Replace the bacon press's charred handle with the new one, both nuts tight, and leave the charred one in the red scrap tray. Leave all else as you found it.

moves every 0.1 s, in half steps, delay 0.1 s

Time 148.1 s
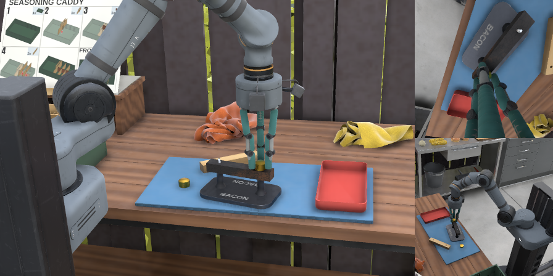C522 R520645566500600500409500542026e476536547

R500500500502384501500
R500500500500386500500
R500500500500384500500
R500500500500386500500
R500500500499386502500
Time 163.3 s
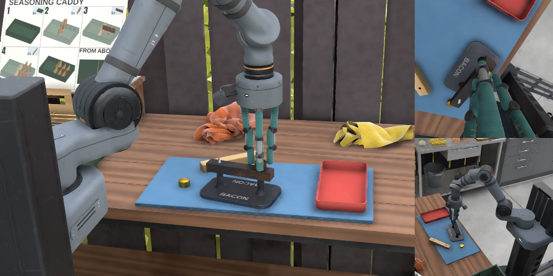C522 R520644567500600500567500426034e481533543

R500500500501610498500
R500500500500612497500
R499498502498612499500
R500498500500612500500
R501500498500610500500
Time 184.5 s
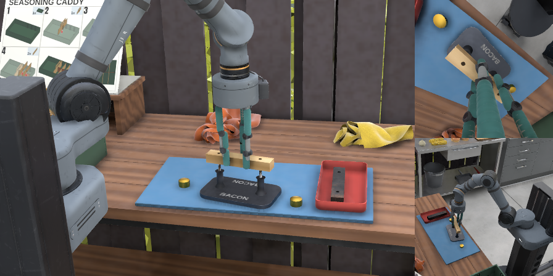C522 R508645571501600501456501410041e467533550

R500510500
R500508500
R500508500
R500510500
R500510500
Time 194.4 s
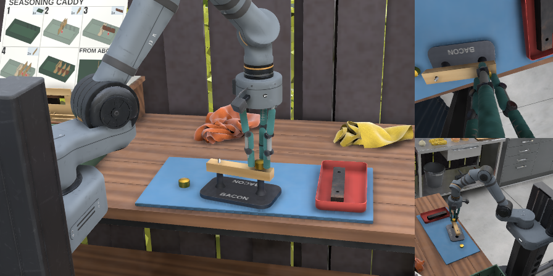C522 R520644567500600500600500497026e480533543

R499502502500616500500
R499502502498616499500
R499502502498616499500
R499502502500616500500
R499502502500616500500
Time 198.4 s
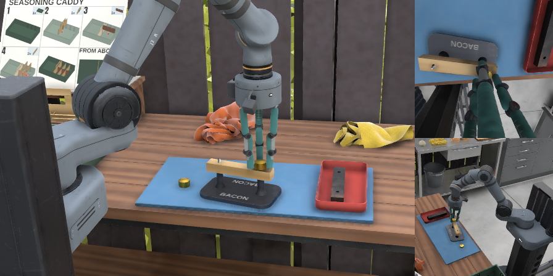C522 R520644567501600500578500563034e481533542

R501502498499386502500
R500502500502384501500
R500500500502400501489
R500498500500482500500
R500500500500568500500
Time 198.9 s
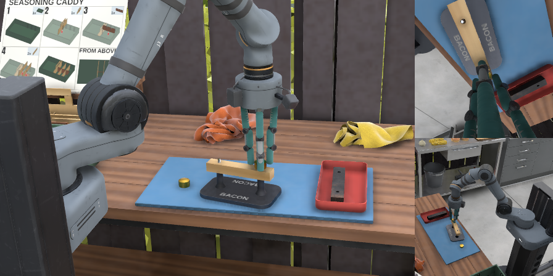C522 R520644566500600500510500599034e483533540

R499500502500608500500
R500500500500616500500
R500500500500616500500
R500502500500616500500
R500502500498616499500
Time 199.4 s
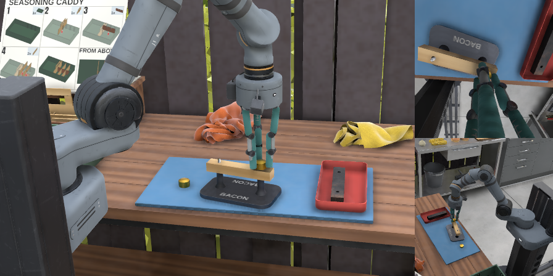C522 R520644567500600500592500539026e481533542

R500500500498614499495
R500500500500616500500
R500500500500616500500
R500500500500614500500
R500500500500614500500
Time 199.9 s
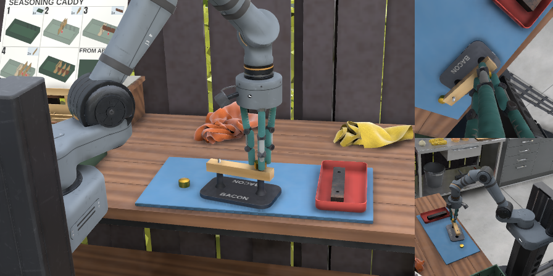C522 R520644567500600500577500437025e479534545

R500500500500614500500
R500500500498614499500
R500500500498616499500
R500500500498616499500
R500500500500614500500
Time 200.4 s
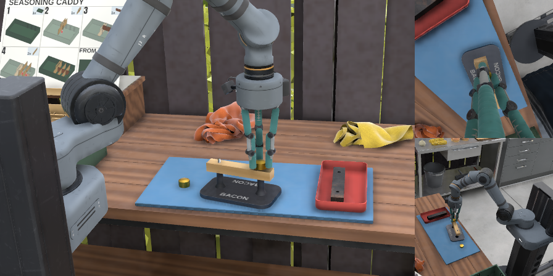C522 R520644567500600500479500402025e477535547

R500500500500614500500
R499500502498616499500
R499500502498616499500
R499500502498616499500
R500500500498614499500
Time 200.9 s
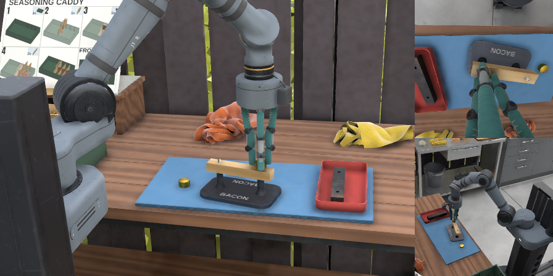C522 R520644567500600500404500473025e475537548

R499500502498614499500
R499500502500614500500
R499500502500616500500
R499500502498608499500
R499500502500568500500
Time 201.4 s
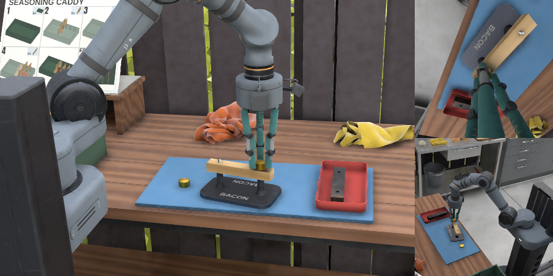C522 R520644567500600500430500571025e473539549

hold
hold
R499500502500500500500
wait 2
R499500502500452500510
R499500502500402500508
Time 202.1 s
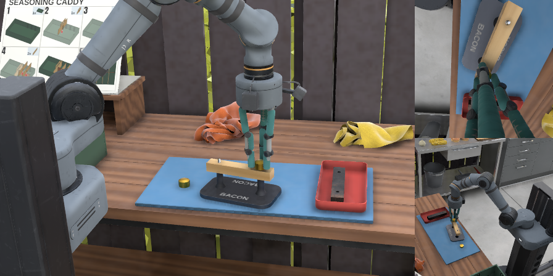C522 R520644567500600500434500575025e473539549

R500500500502384501500
R501500498502384501500
R501502498500384500500
R500500500500384500500
R500500500502386501500
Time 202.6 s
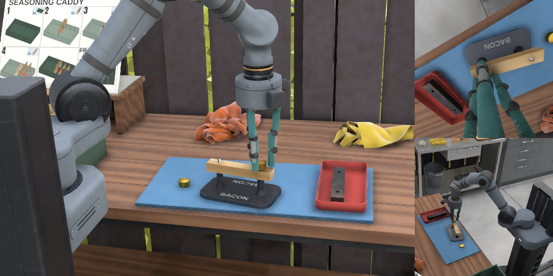C522 R520645567500600500403500478034e475537548

R501500498502386501500
R501500498500386500500
R500500500500384500500
R499500502499384502500
R500500500500384503500
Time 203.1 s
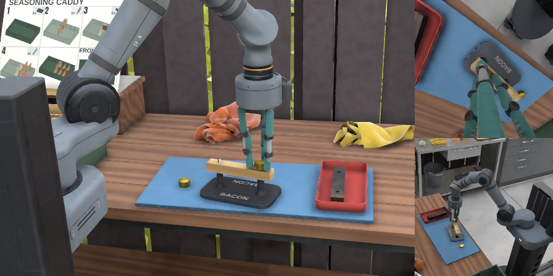C522 R520645567500600500475500403034e477535547

R500500500502386501500
R500500500502386501500
R500500500500386500500
R500500500500386500500
R500500500499384502500
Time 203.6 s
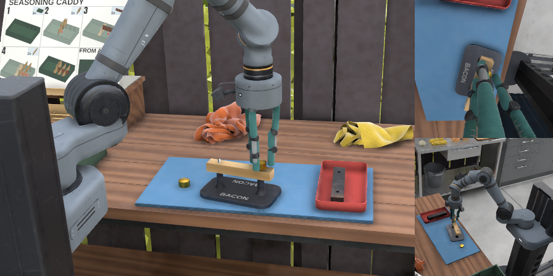C522 R520645567500600500574500432034e479534545

R501500498500384503500
R501500498500384503500
R500500500502384501500
R499500502500384500500
R500500500500386500500
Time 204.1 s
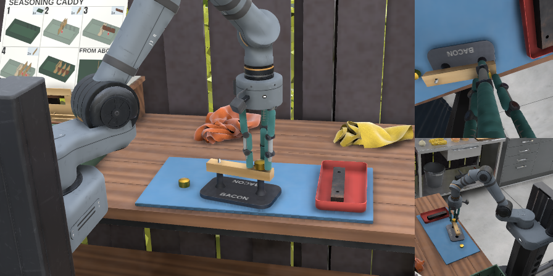C522 R520645567500600500594500535034e481533543

R500500500502386501500
R501500498502386501500
R501500498500386500500
R500500500500400500489
R499500502500480500500
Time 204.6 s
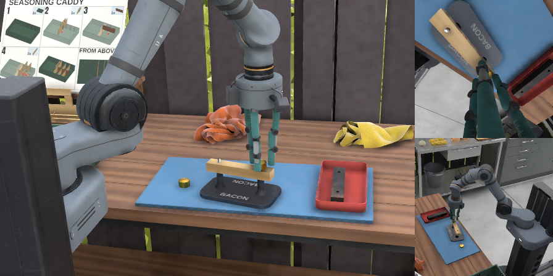C522 R520645566500600500514500599034e483533540

R500500500500568500500
R500500500500610500500
R500500500500616500500
R500500500500616500500
R500500500500616500496
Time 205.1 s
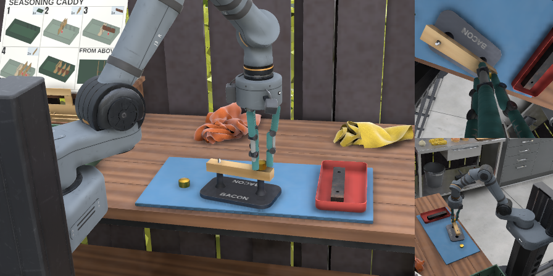C522 R520645567500600500574500567026e482533542

R500500500500616500500
R500500500500616500500
R500500500500614500500
R500500500498614499500
R500500500498616499500
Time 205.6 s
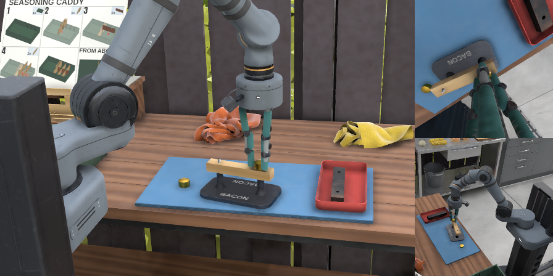C522 R520645567500600500594500465026e480534544

R500500500500616500500
R500500500500614500500
R500500500500616500500
R500500500498614499500
R500500500498614499500
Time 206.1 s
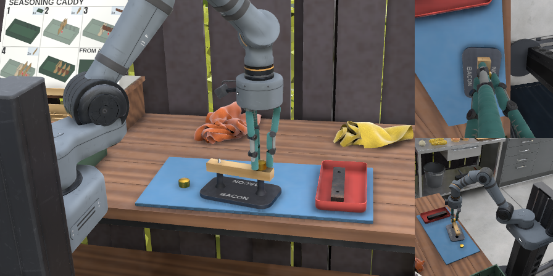C522 R520645567499600500512500401026e478535546

R500500500501616498500
R500500500501616498500
R500500500498616499500
R500500500498616499500
R500500500498614499500
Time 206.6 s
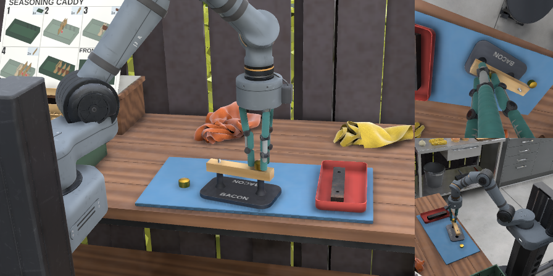C522 R520645567500600500418500443026e476536548

R500500500498614499500
R500500500498614499500
R500500500498616499500
R500500500498616499500
R500500500498600499510
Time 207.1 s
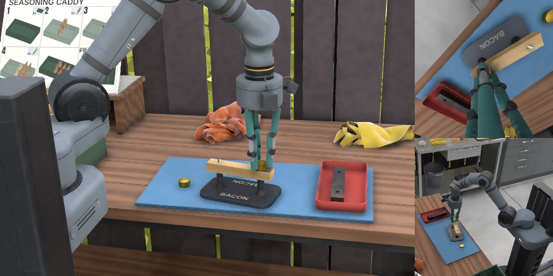C522 R520645567499600500412499547026e474538549

R500500500498518499508
R500500500498432499500
R500500500500392500500
R501500498500384500500
R500500500500384500500
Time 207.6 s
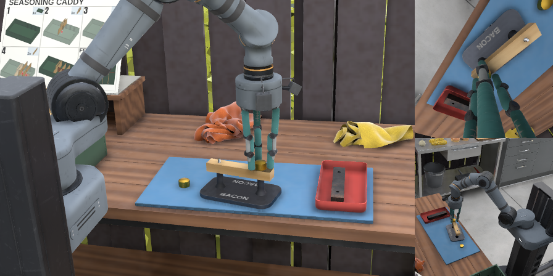C522 R520645567500600500402500522034e474537548

R500500500500384500500
R500500500502384501500
R500500500502384501500
R500500500500386500500
R500500500500384500500
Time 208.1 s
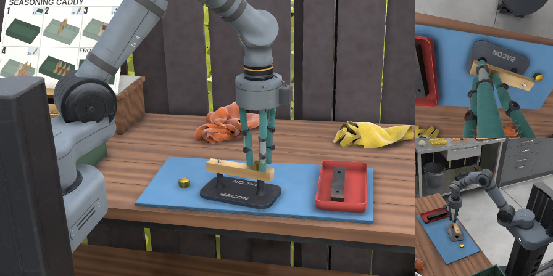C522 R520645566500600500436500423034e476536547

R500500500500386503500
R500500500500386503500
R500500500500384500500
R500500500500386500500
R500500500502384501500
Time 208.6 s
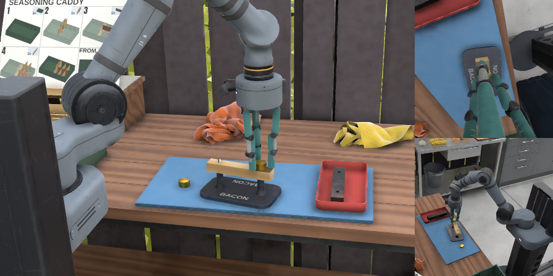C522 R520645567500600500539500408034e478534546

R500502500500384503500
R501500498500384500500
R500500500500386500500
R498500499500386500500
R500500500500386503500
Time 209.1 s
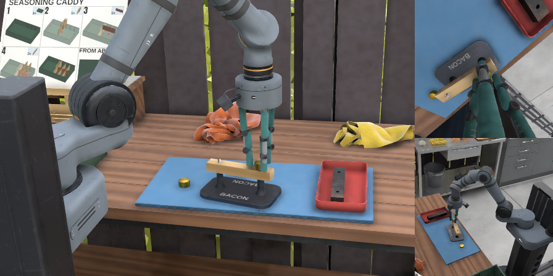C522 R520645567500600500600500492034e480533543

R500500500500384503500
R502500501500384500500
R500500500500386500500
R500500500500384500500
R500500500502384501500
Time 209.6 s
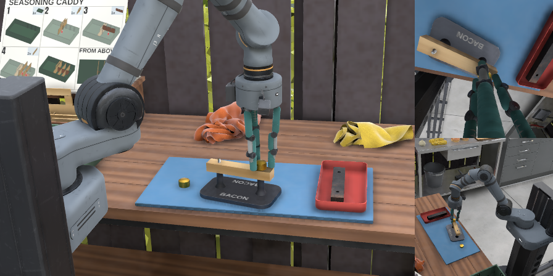C522 R520645567500600500553500585034e482533541

R500498500502394501489
R500498500500432500500
R500500500
hold
hold
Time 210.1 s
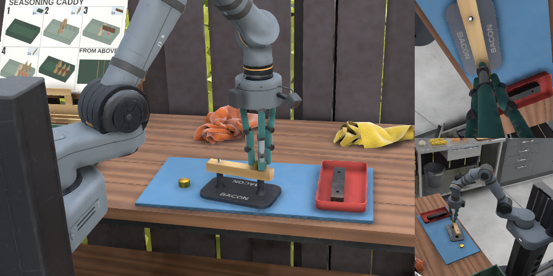C522 R520645567500600500493500600026e483533539

R500502500500500500495
hold
hold
R500502500500550500500
R500502500500598500500
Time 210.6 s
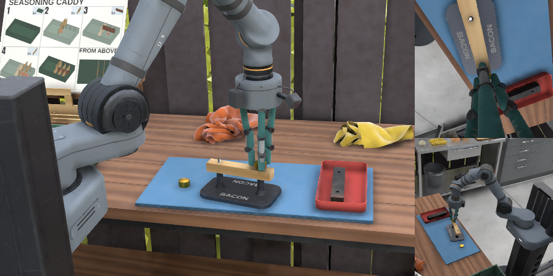C522 R520645567500600500498500600025e483533540

R500502500500614500500
R500502500500614500500
R500502500500616500500
R500502500500616500500
R500502500500614500500
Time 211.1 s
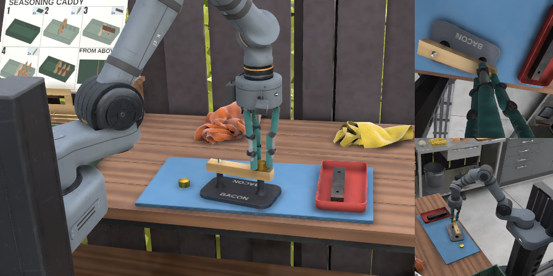C522 R520645567500600500587500549025e481533542

R500502500500614500500
R500502500500614500500
R500502500500616500500
R500502500500616500500
R500502500498614499500
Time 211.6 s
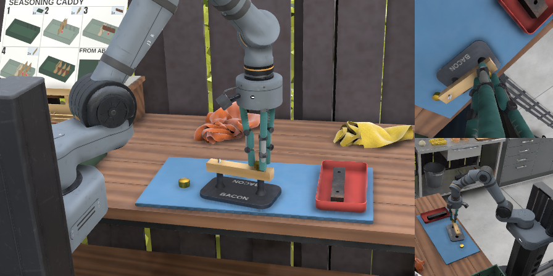C522 R520645567500600500584500446025e480534544

R500502500498616499500
R500502500500616500500
R500502500500614500500
R500502500500614500500
R500502500500614500500
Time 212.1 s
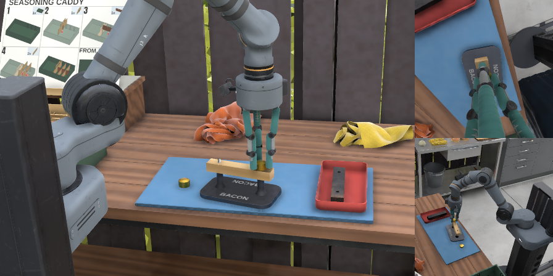C522 R520645567500600500491500400025e478535546

R500502500500616500500
R500502500498616499500
R500502500498614499500
R500502500498616499500
R500502500498616499500
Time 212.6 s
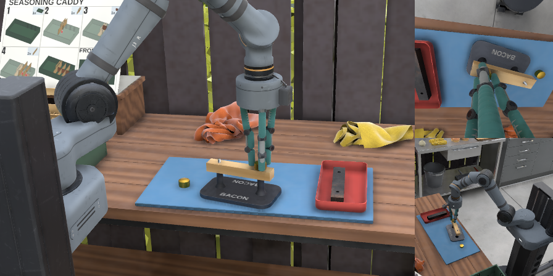C522 R520645566500600500407500462025e476537548

R500502500498614499500
R500502500498614499500
R500502500498616499500
R500502500498598499510
R500502500498520499508
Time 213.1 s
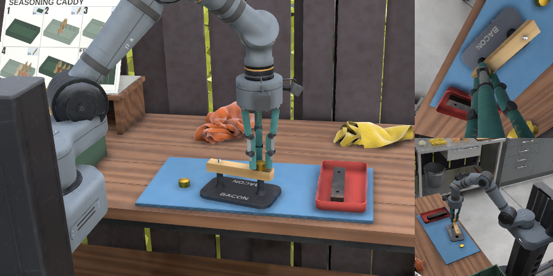C522 R520645567500600500423499564026e474539549

R500500500500434500500
R502498501500394500500
R503500500500386500500
R500500500500386500500
R500500500502386501500
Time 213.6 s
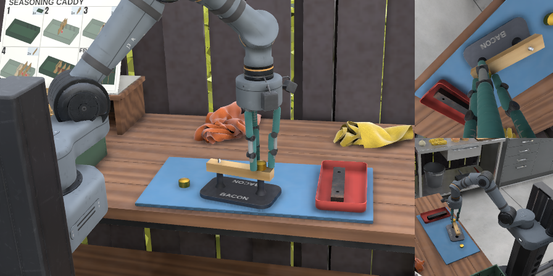C522 R520645567500600500400500501034e475537548

R500500500502386501500
R500500500500386500500
R498500499500386500500
R500500500502388501500
R500500500502388501500
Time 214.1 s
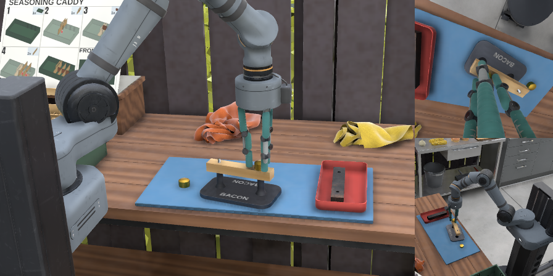C522 R520645566500600500451500413034e477535547

R500500500500386500500
R500500500499386502500
R500500500499386502500
R501500498502388501500
R500500500502388501500
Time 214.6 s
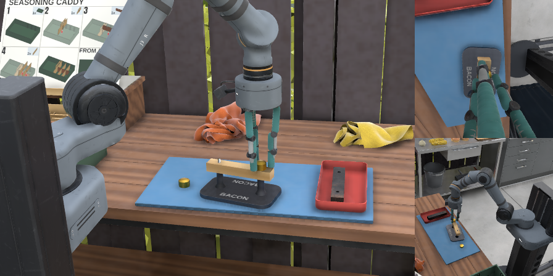C522 R520645567500600499554499416034e479534545

R500500500502386501500
R500500500499388502500
R500500500499388502500
R500500500500386500500
R500500500502386501500
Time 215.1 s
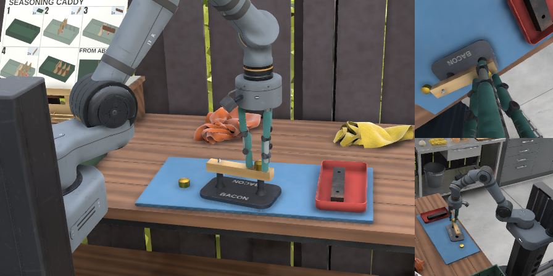C522 R520645567500600499600500507034e481533543

R500500500502388501500
R500500500500386500500
R500500500500402500488
R500500500500484500500
R500500500500572500500
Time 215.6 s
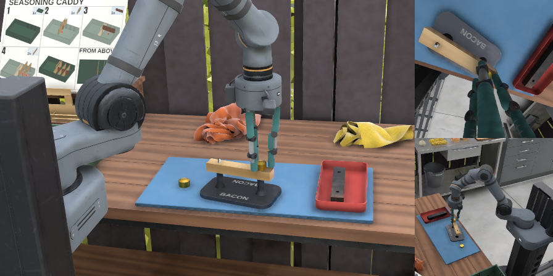C522 R520645566500600500553500585031e482533541

R500500500500612500500
R500500500500618500500
R500500500500618500500
R500500500500616500494
R500500500500616500500
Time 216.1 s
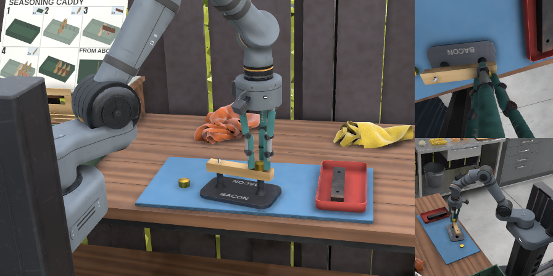C522 R520645567500600500600500497026e480533544

R500500500500616500500
R500500500500618500500
R500500500500618500500
R500500500500618500500
R500500500498616499500
